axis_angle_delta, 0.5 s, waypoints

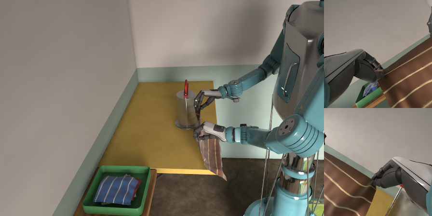R 483 -107 194, 60 37 -71, 74 9 67, 0, tips 14 42 125, 23 49 125, 4 48 126. L 472 133 188, 62 -29 -73, -74 6 -67, 0, tips 17 -41 123, 22 -55 125, 4 -52 124. Base. Camera 437 1080 865, 17 -86 -48, -99 -15 -8

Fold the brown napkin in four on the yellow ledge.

right position: 3.2 0.1 -3.9; rotation: -0.16 0.43 -0.89 0.1; thumb: 0.3 1.8 -0.7; index: -0.3 -1.1 -0.4; middle: 0.0 -0.5 -0.3
left position: 3.1 0.2 -3.8; rotation: 0.72 0.09 0.69 0.1; thumb: 0.0 -1.1 -0.4; index: -0.2 0.9 -0.3; middle: 0.0 0.2 -0.1
base: 0.0 0.0 0.0
